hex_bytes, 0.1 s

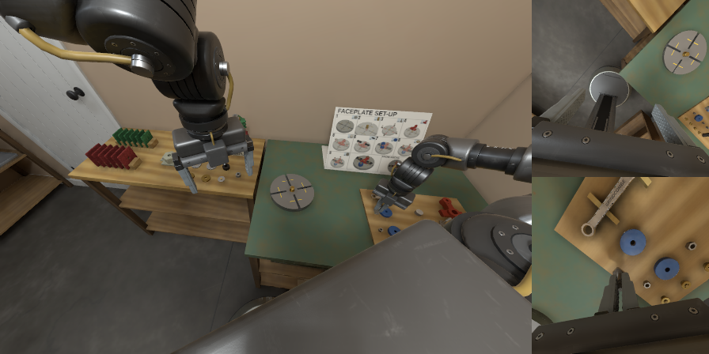R 446 605 364, 0 100 0, 73 0 -68, 7. L -93 285 246, 0 100 0, 92 0 40, 110. Base. Camera 675, 0 76 66, 100 0 0

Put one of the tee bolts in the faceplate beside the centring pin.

75773C7E97FB7F87B3FFF800800800800800800000800800800
